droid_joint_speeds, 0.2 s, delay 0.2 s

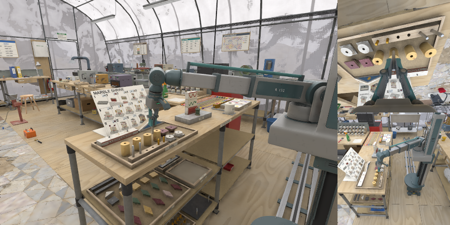R joints -46 97 131 133 -9 -90 53, 598 509 1010, 20 -2 -98, 14 99 0, 9. Torso joints 661. Base. Camera -16 1086 1294, 64 -72 -27, -75 -66 0

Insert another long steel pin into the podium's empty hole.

[0.27, 0.00, -0.024, -0.024, -0.06, -0.08, 0.47, 1.00, 0.000, 0.000, 0.000, 0.00]
